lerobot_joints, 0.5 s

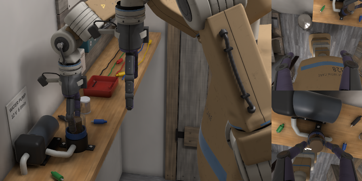R joints 130 2 -130 79 -59 44 -104, 451 -137 84, -1 0 -100, 1 -100 0, 50, tips 0 -35 146, 0 32 146. L joints 163 -2 -108 86 -76 71 -94, 278 59 285, 0 0 -100, 0 -100 0, 126, tips 0 75 146, 0 -74 147. Torso joints 412. Base. Camera 210 929 707, 6 -89 -44, -100 -6 -1
{"right_j1.pos": 130.4, "right_j2.pos": 1.6, "right_j3.pos": -130.3, "right_j4.pos": 79.3, "right_j5.pos": -58.7, "right_j6.pos": 44.0, "right_j7.pos": -104.4, "right_grip.pos": 40, "right_thumb_x.pos": 0.0, "right_thumb_y.pos": -34.8, "right_thumb_z.pos": 145.7, "right_index_x.pos": 0.0, "right_index_y.pos": 31.7, "right_index_z.pos": 146.4, "left_j1.pos": 162.6, "left_j2.pos": -2.1, "left_j3.pos": -107.9, "left_j4.pos": 86.4, "left_j5.pos": -76.0, "left_j6.pos": 70.8, "left_j7.pos": -94.0, "left_grip.pos": 100, "left_thumb_x.pos": 0.0, "left_thumb_y.pos": 74.6, "left_thumb_z.pos": 146.0, "left_index_x.pos": 0.0, "left_index_y.pos": -74.0, "left_index_z.pos": 146.6, "t1.pos": 411.9, "forward.pos": 0.0, "left.pos": 0.0, "turn_left.pos": 0.0}

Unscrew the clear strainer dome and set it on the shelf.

{"right_j1.pos": 134.3, "right_j2.pos": -0.1, "right_j3.pos": -137.0, "right_j4.pos": 82.0, "right_j5.pos": -48.3, "right_j6.pos": 47.0, "right_j7.pos": -164.7, "right_grip.pos": 28, "right_thumb_x.pos": 0.0, "right_thumb_y.pos": -17.8, "right_thumb_z.pos": 141.8, "right_index_x.pos": 0.0, "right_index_y.pos": 3.2, "right_index_z.pos": 137.3, "left_j1.pos": 162.8, "left_j2.pos": -2.1, "left_j3.pos": -107.9, "left_j4.pos": 86.4, "left_j5.pos": -76.0, "left_j6.pos": 71.0, "left_j7.pos": -94.1, "left_grip.pos": 100, "left_thumb_x.pos": 0.0, "left_thumb_y.pos": 74.6, "left_thumb_z.pos": 146.0, "left_index_x.pos": 0.0, "left_index_y.pos": -74.0, "left_index_z.pos": 146.6, "t1.pos": 411.1, "forward.pos": 0.0, "left.pos": 0.0, "turn_left.pos": 0.0}
